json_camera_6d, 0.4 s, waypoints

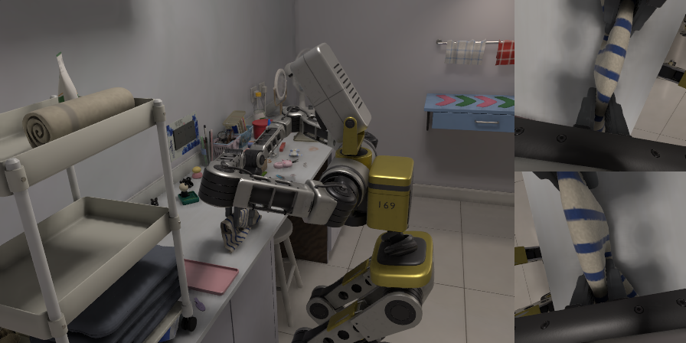R -36 166 1479, -11 99 2, -92 -11 37, 16. L -75 155 1384, -3 91 41, 92 18 -34, 13. Base. Camera 1492, -6 -93 -37
{"right": {"position": [-0.036, 0.166, 1.479], "rotation": [-0.371, -0.024, -0.928, -0.922, -0.111, 0.371], "gripper": 0.016}, "left": {"position": [-0.075, 0.155, 1.384], "rotation": [0.379, -0.368, 0.849, 0.925, 0.180, -0.335], "gripper": 0.013}, "base": [0.000, 0.000, 0.000]}

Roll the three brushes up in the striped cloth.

{"right": {"position": [-0.034, 0.161, 1.479], "rotation": [-0.366, 0.016, -0.931, -0.926, -0.107, 0.362], "gripper": 0.013}, "left": {"position": [-0.076, 0.155, 1.384], "rotation": [0.377, -0.369, 0.849, 0.926, 0.182, -0.332], "gripper": 0.012}, "base": [0.000, 0.000, 0.000]}
